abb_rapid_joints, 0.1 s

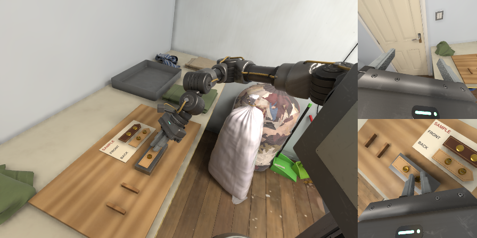R joints 63 53 -73 117 -54 -31 -77, 553 -231 910, 52 34 -78, 55 -84 0, 16. L joints 6 82 38 142 -60 -22 -80, 483 422 1274, 97 -16 -17, -22 -89 -40, 110. Torso joints 746. Camera 488 237 1400, -1 -80 -60, -99 -9 13
T_ROB_R: MoveAbsJ [63.4,52.6,-72.8,117.1,-54.4,-30.7,-76.9], vmax, fine, tool0;
T_ROB_R: g_MoveTo 16.3;
T_ROB_L: MoveAbsJ [5.6,82.2,37.6,141.7,-60.3,-22.3,-79.9], vmax, fine, tool0;
T_ROB_L: g_MoveTo 110.0;
Set_torso [746.4];

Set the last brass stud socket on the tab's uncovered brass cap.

T_ROB_R: MoveAbsJ [63.4,52.5,-72.8,116.8,-54.6,-30.4,-76.8], vmax, fine, tool0;
T_ROB_R: g_MoveTo 27.3;
